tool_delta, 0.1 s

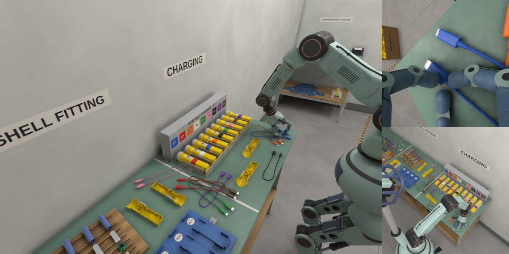R 512 676 969, 51 85 -15, -81 53 25, 16, tips 0 -17 133, 14 4 130, -15 4 131. Base. Camera 679, -2 53 85, 100 4 0

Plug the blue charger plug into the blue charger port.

R501500506502500500506t500500500i502508504m499507503 B500500500
